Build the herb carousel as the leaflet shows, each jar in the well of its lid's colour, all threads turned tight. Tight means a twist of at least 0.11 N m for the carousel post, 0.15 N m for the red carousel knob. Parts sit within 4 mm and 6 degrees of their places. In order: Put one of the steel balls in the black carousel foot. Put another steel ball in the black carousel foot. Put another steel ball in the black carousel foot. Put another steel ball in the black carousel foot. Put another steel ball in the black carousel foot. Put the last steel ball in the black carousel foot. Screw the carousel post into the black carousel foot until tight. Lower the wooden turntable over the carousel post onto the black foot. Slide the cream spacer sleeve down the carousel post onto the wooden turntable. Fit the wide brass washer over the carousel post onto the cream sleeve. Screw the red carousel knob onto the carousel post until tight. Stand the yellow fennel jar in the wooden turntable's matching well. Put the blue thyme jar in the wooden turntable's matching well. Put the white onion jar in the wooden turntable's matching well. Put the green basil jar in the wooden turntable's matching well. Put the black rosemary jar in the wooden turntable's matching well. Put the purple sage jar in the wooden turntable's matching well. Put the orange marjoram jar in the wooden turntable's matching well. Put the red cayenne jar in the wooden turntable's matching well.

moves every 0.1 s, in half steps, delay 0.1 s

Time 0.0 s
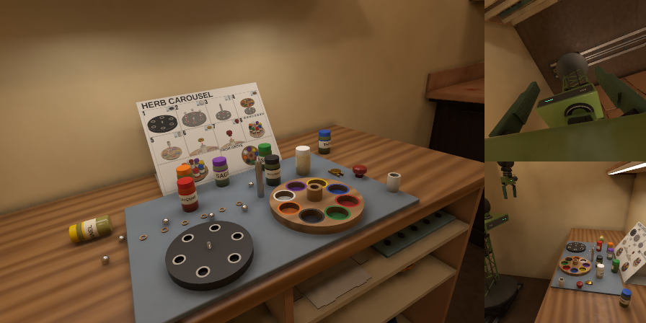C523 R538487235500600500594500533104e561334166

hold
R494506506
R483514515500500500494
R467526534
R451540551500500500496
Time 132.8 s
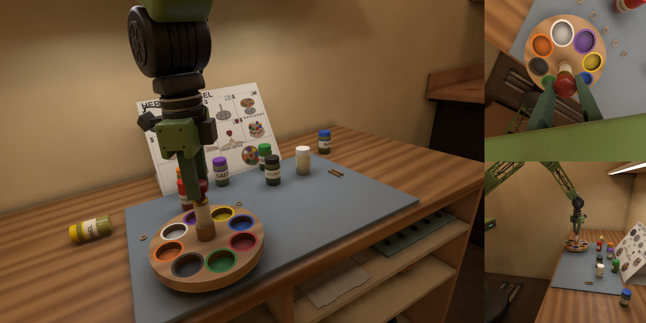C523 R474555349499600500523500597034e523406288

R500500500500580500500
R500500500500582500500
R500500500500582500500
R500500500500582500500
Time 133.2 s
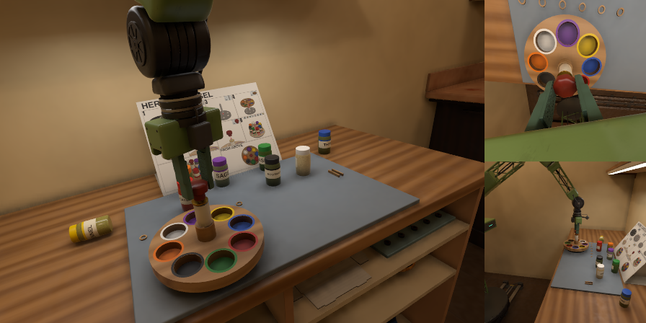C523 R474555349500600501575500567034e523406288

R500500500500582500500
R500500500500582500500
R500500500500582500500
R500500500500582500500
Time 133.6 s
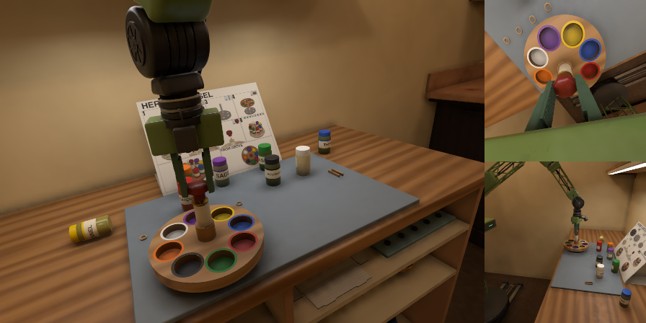C523 R474555349500600501599500511034e523406288

R500500500500580500500
R500500500500580500500
R500500500500582500500
R500500500500582500500
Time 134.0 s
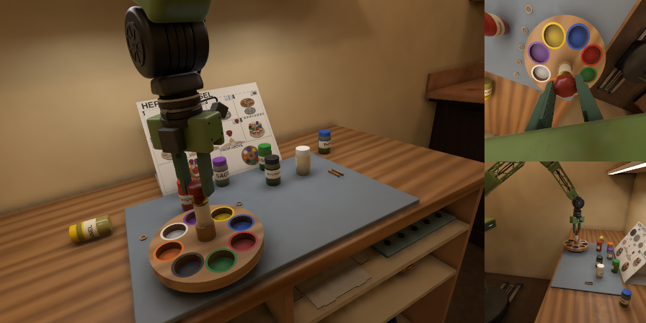C523 R474555349500600501588500452034e523406288

R500500500500582500500
R500500500500582500500
R500500500500582500500
R500500500500582500500
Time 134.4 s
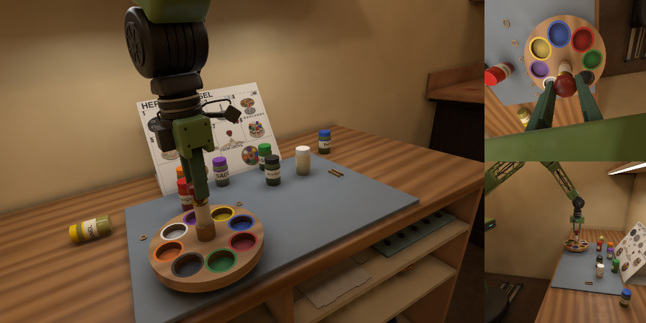C523 R474555349501600500537500407034e523406288

R500500500500582500500
R500500500500582500500
R500500500500580500500
R500500500500580500500
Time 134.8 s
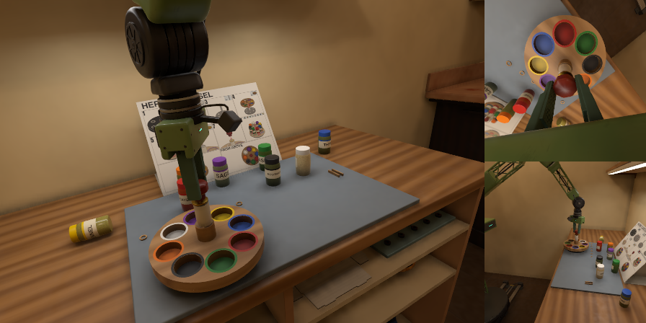C523 R474555349501600500484500401034e523407288

R500500500500572500500
R500500500500542500500
R500500500500514500510
R500500500500502500509
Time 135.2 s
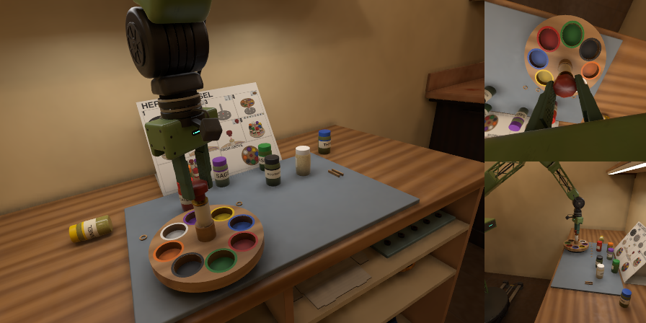C523 R474555349500600500440500420034e523407289

hold
hold
R500500500500490500500
R500500500500458500500
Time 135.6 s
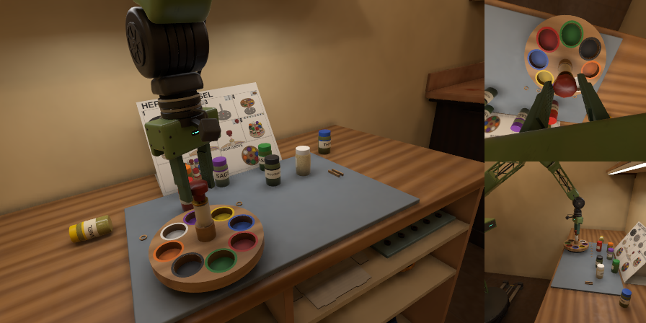C523 R474555349500600500439500421043e523407289

R502500499500430500500
R502500499500420500500
R500500500500418500500
R500500500500418500500
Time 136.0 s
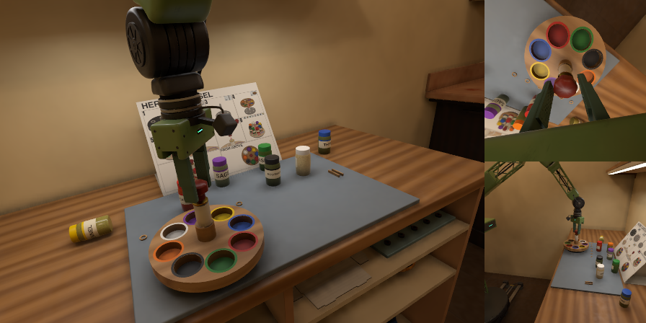C523 R474555349501600500478500402043e523407288

R500500500500418500500
R500500500500418500500
R500500500500420500500
R500500500500420500500
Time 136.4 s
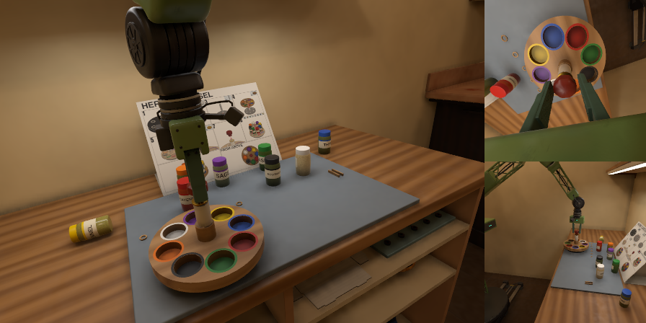C523 R474555349501600500546500411043e523406288

R501500502500418500500
R501500502500418500500
R500500500500418500500
R499500498500418500500
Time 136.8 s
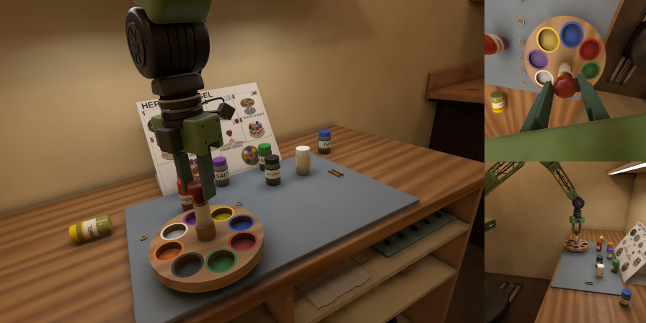C523 R474556349500600501585500447043e523406288

R500500500500418500500
R500500500500418500500
R500500500500420500500
R500500500499420498500
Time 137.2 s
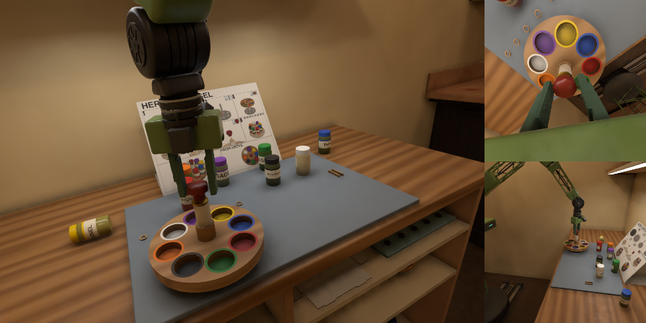C523 R474555349500600501600500506043e523406288

R500500500499418498500
R498500501500418500500
R500500500500418500500
R500500500500418500500
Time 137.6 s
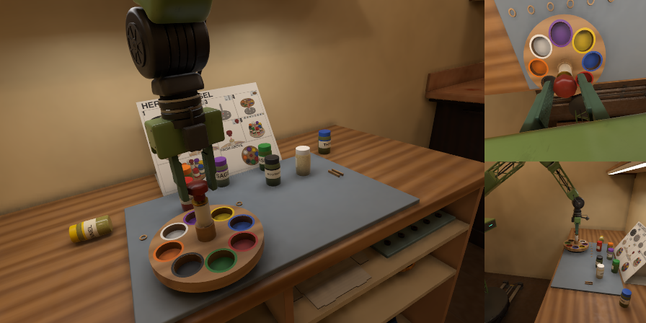C523 R474555349500600501578500562043e523406288

R500500500500418500500
R500500500500420500500
R500500500500420500500
R500500500500418500500
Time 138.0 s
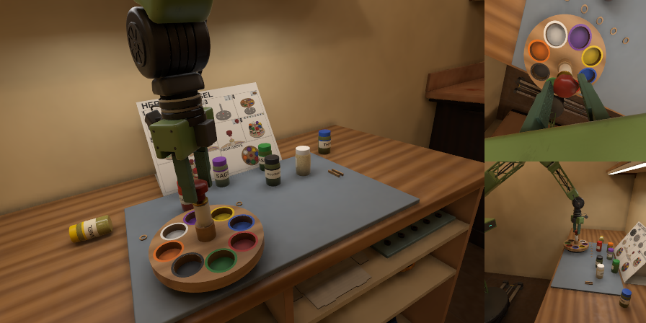C523 R474555349500600501528500596043e523406288

R500500500500418500500
R500500500500418500500
R500500500500418500500
R500500500500418500500
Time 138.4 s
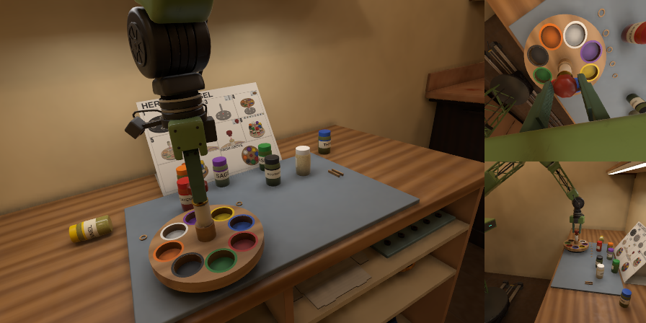C523 R474556349500600500467500595043e523406288

R500500500500418500500
R500500500500420500500
R500500500500420500500
R500500500500418500500
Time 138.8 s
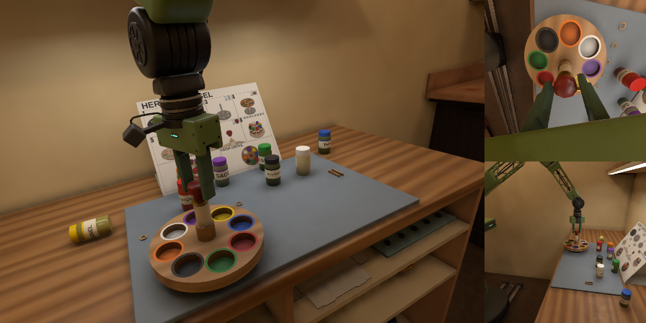C523 R474556349500600500419500559043e523406289

R500500500500418500500
R500500500500418500500
R500500500500418500500
R500500500500418500500
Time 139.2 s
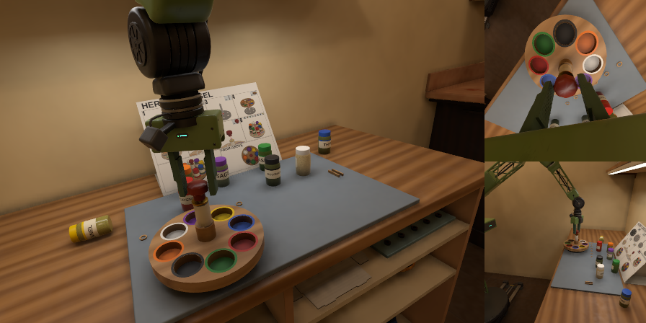C523 R474555349500600500400500501043e523407289

R500500500500434500500
R500500500500466500500
R500500500500492500460
R500500500500500500460
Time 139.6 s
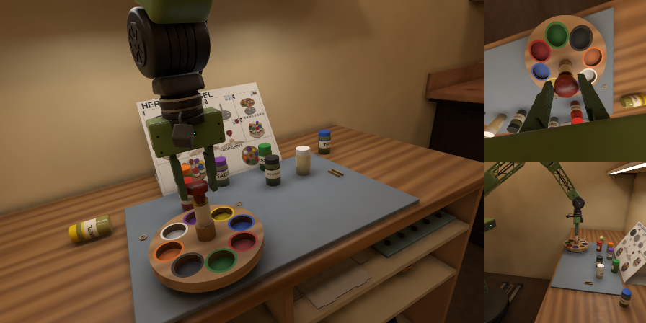C523 R474556349500600500410500457043e523407289

R500500500500500500460
hold
hold
hold
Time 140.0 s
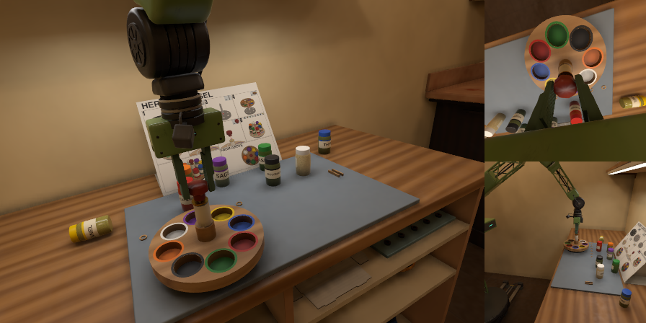C523 R474556349500600500410500456034e523407289

hold
hold
R500498500500534500500
R500498500500568500500
R500498500500582500500
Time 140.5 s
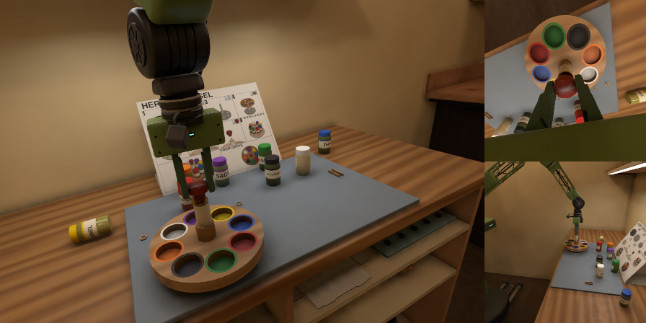C523 R474556349500600500404500472034e523407289

R500498500500582500500
R500498500500582500500
R500498500500582500500
R500498500500582500500
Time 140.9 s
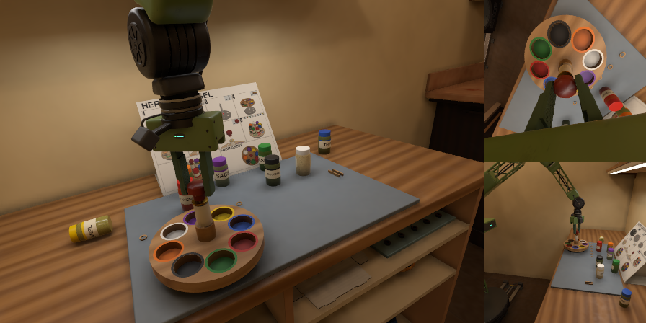C523 R474556349500600500406500533034e523407289

R500498500500580500500
R500498500500580500500
R500498500500582500500
R500498500500582500500
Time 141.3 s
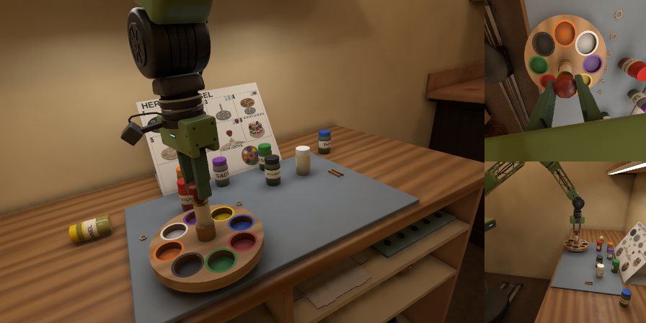C523 R474556349500600500442500581034e523407289

R500498500500582500500
R500498500500582500500
R500498500500582500500
R500498500500582500500
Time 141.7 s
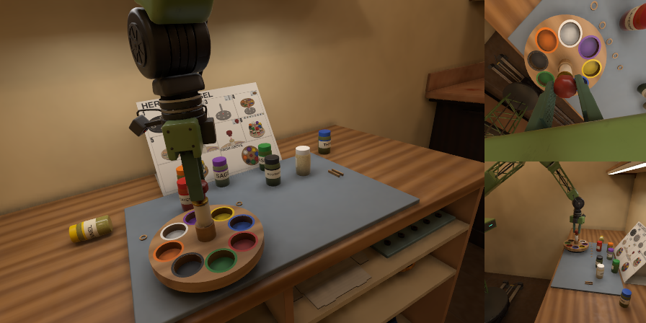C523 R474556349500600500500500600034e523406289

R500498500500582500500
R500498500500582500500
R500498500500582500500
R500498500500582500500
